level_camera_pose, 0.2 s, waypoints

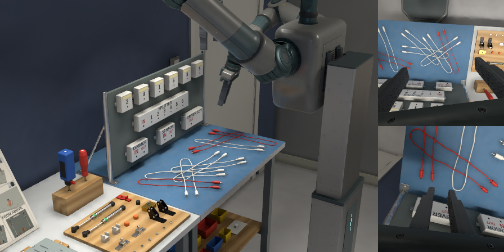R 145 823 2271, -25 96 11, -40 0 -92, 26. L 72 439 1833, 0 100 0, -36 0 -93, 128. Base. Camera 1909, 0 38 92, 100 1 0
R536706818475596511460500408026 L518610708500600500464500407128 B500500500

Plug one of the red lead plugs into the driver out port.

R531725826469595511466500406026
